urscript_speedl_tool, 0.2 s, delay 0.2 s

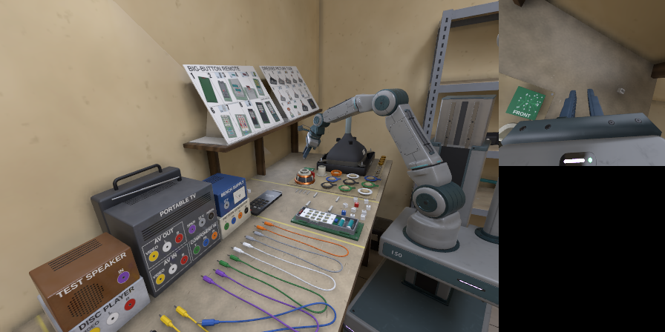R 286 403 1261, -33 89 32, 15 -28 95, 21. Base. Camera 479, -3 33 94, 100 9 0

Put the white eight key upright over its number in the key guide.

speedl(in_tool([0.009, 0.192, 0.104, -0.03, 0.13, 0.90]), a=5)
rq_move(207)
set_base([0.000, 0.000, 0.00])
